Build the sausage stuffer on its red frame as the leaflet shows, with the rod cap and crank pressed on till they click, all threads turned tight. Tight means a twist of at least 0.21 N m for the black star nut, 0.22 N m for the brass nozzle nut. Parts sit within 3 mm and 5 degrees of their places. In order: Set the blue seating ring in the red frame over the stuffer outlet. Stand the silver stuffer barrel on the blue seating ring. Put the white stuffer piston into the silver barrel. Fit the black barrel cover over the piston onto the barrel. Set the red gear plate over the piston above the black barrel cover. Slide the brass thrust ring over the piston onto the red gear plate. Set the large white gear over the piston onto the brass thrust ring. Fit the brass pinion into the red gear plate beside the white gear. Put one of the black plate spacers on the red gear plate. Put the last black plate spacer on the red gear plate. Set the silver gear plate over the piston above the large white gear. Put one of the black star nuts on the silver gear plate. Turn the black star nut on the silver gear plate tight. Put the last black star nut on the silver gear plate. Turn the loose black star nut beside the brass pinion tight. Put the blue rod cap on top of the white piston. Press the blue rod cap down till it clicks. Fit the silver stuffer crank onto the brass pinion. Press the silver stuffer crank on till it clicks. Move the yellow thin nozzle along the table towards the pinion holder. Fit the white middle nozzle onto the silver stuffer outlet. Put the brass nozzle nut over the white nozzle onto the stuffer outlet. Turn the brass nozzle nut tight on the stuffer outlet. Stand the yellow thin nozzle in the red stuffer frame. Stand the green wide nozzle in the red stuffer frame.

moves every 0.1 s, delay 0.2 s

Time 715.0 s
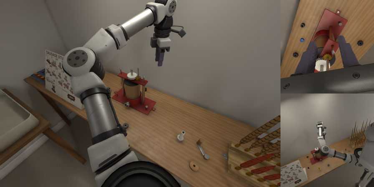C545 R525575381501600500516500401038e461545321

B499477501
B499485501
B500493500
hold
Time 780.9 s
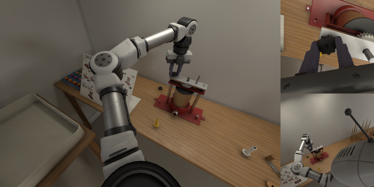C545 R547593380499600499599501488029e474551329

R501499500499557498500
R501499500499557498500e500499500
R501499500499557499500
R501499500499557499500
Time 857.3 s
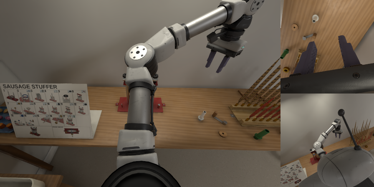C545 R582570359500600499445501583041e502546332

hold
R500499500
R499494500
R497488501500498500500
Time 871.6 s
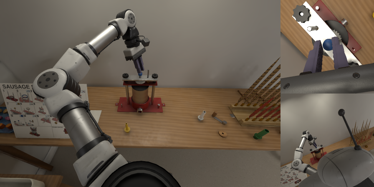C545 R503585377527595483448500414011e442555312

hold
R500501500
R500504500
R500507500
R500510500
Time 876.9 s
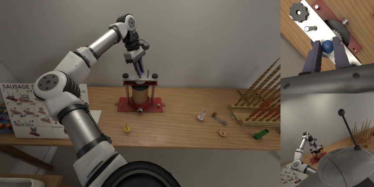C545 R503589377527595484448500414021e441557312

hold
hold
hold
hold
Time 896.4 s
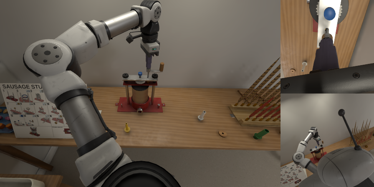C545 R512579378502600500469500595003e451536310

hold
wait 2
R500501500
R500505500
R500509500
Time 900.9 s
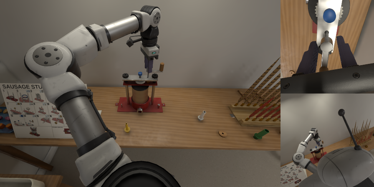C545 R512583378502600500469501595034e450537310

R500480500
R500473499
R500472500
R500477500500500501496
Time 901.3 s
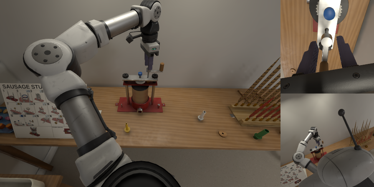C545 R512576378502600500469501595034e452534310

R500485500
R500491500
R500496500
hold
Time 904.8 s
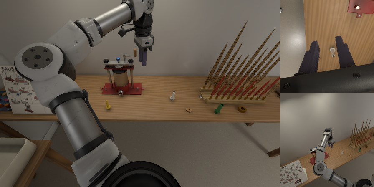C545 R501577376501600500470500595030e445538306

R463537495500501501500
R462538494500501501500
R462538494
R462538495500501500500
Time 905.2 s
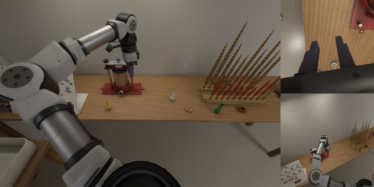C545 R487590374501600500471500596030e436545301

R462537495
R462537495500501500500
R463537495
R463538495500501501500
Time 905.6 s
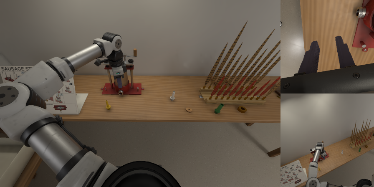C545 R471606372501600500473500596030e427553293

R463537495500502501500
R465535495
R472531496
R481525497
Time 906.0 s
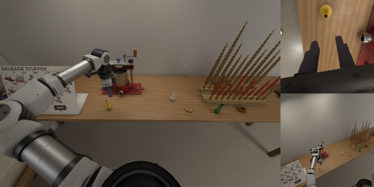C545 R453624370500600500475500597030e420563285

R490517499
R496510500
R499504500
R500501500
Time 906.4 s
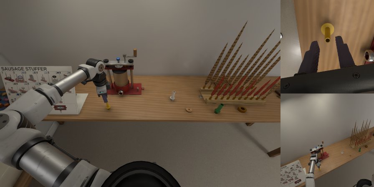C545 R448632369500600500475500597030e419567283

hold
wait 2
R501505501
R501511501
R501517501
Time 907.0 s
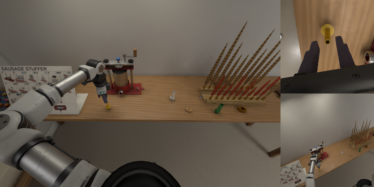C545 R448633369500600500475500597030e418567283

R501519500e499513501
R500515500
R500510500
R500505500
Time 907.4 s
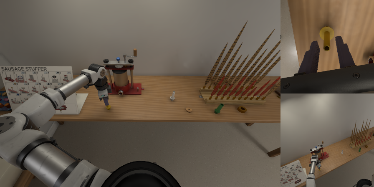C545 R448639369500600500475500597030e418570284

hold
hold
R500500500500501500470
hold
R500500500500500500500
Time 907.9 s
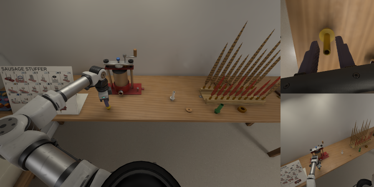C545 R448641369500600500475500597030e418572284

hold
hold
hold
hold
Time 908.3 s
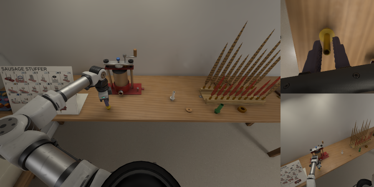C545 R448641369500600500475500597012e418572284

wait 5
R499500501
hold
hold
hold
R500494500
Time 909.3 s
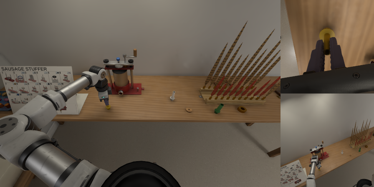C545 R448641370500600500475500597011e418572284

R501488500
R508485500500501500500
R518487500500502500500
R533491500500503500500
R544495500500504500500
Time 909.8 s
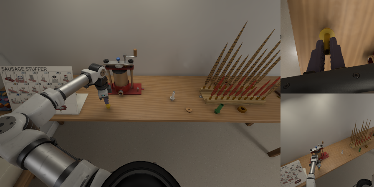C545 R450637370500600500476500597011e419569285

R551497501500505500500
R554497501500505500500
R555496501500505499500
R555496501500506499500
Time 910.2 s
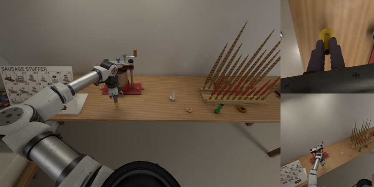C545 R466635370500600500481500598011e422568290

R554496501500506500500e520500528
R555496500500505500500e522502529
R555496501500505500500
R554497501500505499500
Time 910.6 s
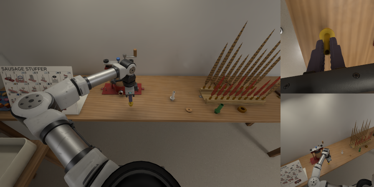C545 R492632370500600500490500599011e432567304

R553497501500505499500
R551497501500505500500
R542499500500504500500
R531503500500503500500
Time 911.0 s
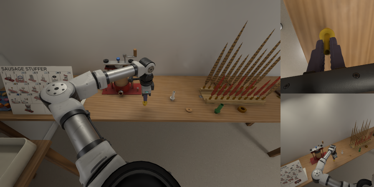C545 R512632370500600500496500600011e440567313

R517506500
R507507501
hold
R500502500
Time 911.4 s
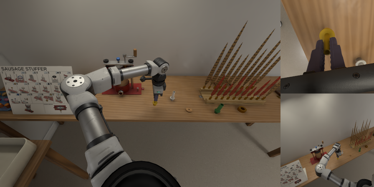C545 R525632370500600500501500600011e449567321

hold
R500500500500501500500
hold
hold
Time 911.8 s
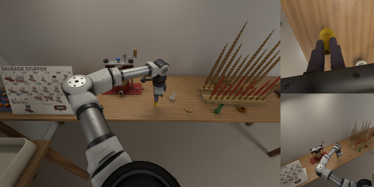C545 R526634370500600500501500600011e449567321

hold
R500506500
R500512500
R500515500
R500514500
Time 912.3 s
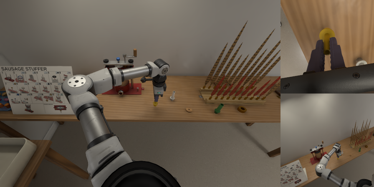C545 R526634370500600500501500600011e449568321

R500511500
R500508500
hold
hold
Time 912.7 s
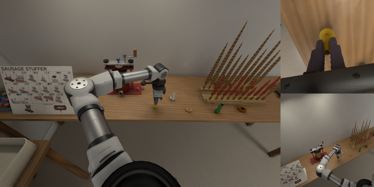C545 R526640370500600500501500600011e449570321

hold
R500502500
R500503500
hold
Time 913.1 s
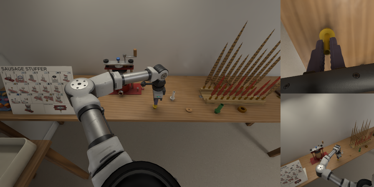C545 R526641370500600500501500600011e449571322

hold
R500502500500500500513
hold
hold
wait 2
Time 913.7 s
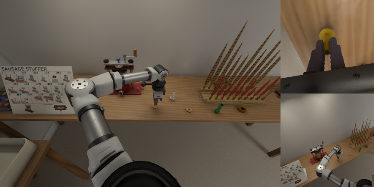C545 R526641370500600500501500600019e450571322

hold
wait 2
R500494500
R500486500
R502476502500501498500
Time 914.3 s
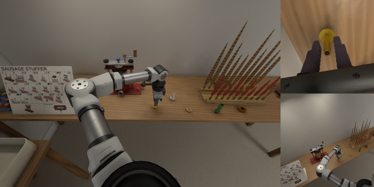C545 R526641370500600500501500600024e449571322

R506470505499502495514
R512475509498503490500
R518486512496505486500
R521497515496506483500
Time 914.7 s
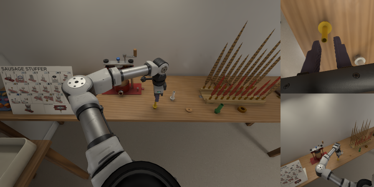C545 R528630372507600499504501600024e449568321

R523503517496506482500
R523506517497506482500
R523506516497506481500e508533505
R522506516497505481500e509533504
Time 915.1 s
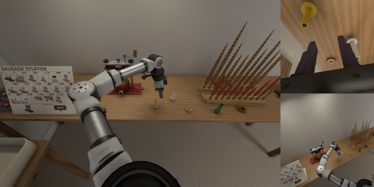C545 R538630379531595491514505599038e451578323

R522506517498505481500e513533505
R523505517499505481500
R522506516499505482500
R518507513499504485500
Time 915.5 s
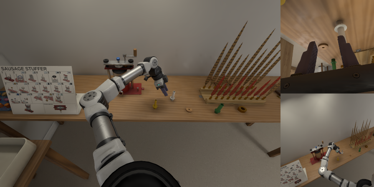C545 R546632385552584485521504598038e455589325

R514508510499502488500
R508508506500501493500
R503508503500500497500
R501505501500500499500
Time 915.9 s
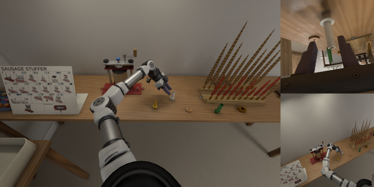C545 R553635390567572481527501596038e461599326

hold
hold
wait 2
R502503499
R506507498
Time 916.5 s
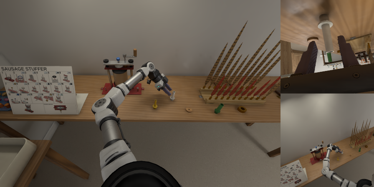C545 R554637390568571481527500596038e462601326

R510510497
R511511497
R511512497
R511512497
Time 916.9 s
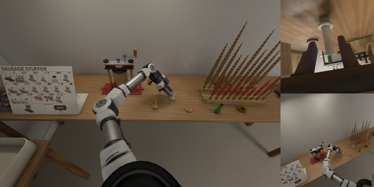C545 R556640390568571481527500596038e463602326

R509509498
R506505499
hold
R501501500
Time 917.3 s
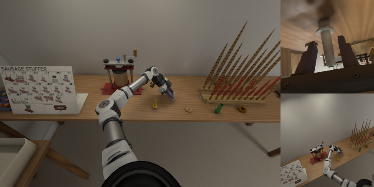C545 R560644389568571481527500596038e465604327

R500501500500500500462
hold
hold
hold
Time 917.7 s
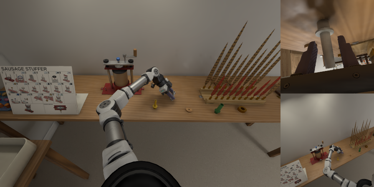C545 R561645388568571481527500596038e466604327

hold
hold
hold
hold
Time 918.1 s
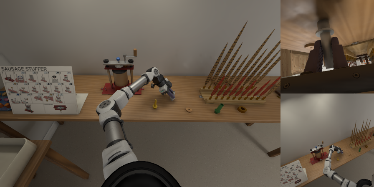C545 R561645388568571481527500596016e466604327

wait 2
R500494500
R499488500
R493486500504501501500
R486489499508503502500
R476495499515506505500
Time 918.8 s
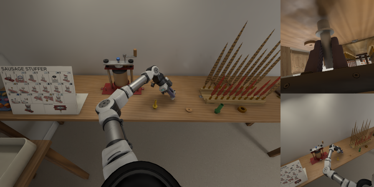C545 R560641388567572482527498596016e464602327

R466500499520508507500
R460502499522510509500
R458502499523511509500
R457502499523511511500
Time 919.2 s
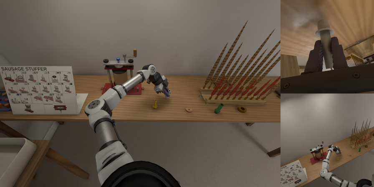C545 R547640388559580495539477589016e453599321

R456501499523511512500e469494477
R457502499522512513500e471494476
R457502499522512513500
R457501500521512514500
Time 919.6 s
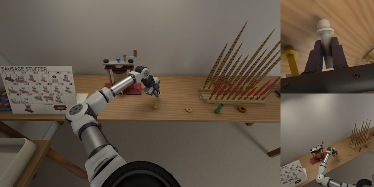C545 R529641388546587514558458570016e440596312

R457501499520512515500
R457500499519512516500
R457500499519512516500
R457500499519512517500
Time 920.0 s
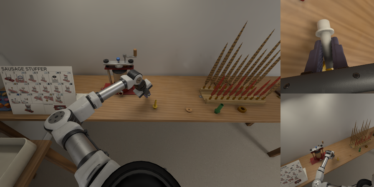C545 R511642387532589534577455544016e429591301

R457500499518511518500
R457499499517511519500
R456499499517511520500
R457499499516510520500
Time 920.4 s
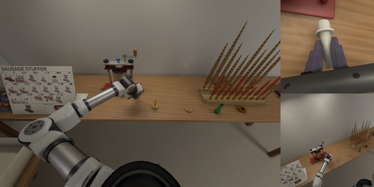C545 R495642387519584550591466522016e423588292

R460499499514509519500
R467501499511507516500
R475504499509505513500
R486507499505503508500e496500490
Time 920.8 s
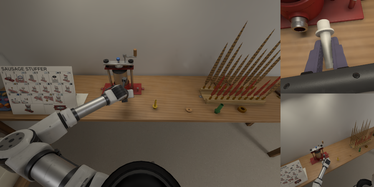C545 R476642387504574567600492502016e416585277

R494507500
R499504500
R500502500500500500500
hold
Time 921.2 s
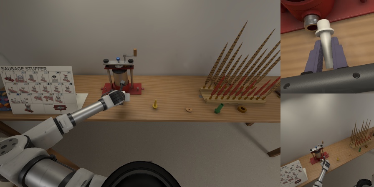C545 R472644386501571571600500499016e415585275

hold
hold
R496503500
R491506500
R486510500
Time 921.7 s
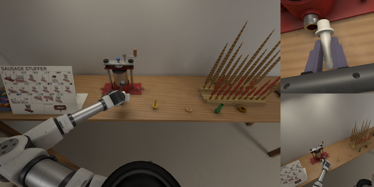C545 R472644386501571571600500499016e415586275

R485512500
R489509503
R495504506
R498501506
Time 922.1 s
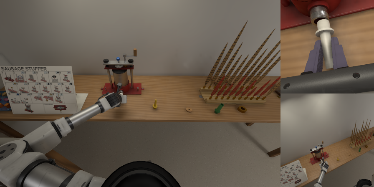C545 R467648386501571571600500499016e414587272

R499500505
R500501505
hold
hold
